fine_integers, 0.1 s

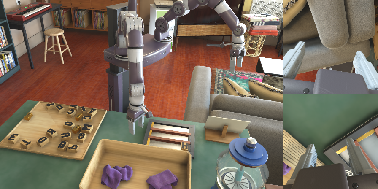R 369 -440 98, 2 0 -100, -3 100 0, 59. L 568 234 258, 15 0 -99, 0 -100 0, 94. Base. Camera 974 -1157 895, -53 66 -54, 77 64 3
36877,-44042,9791,-509,31258,46,5854,56844,23434,25779,-31318,-6,-2424,9400,0,0,0

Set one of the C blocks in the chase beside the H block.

30439,-46140,9952,1687,31405,48,5854,56830,23407,25798,-31306,-5,-2440,9400,-2,1,-2
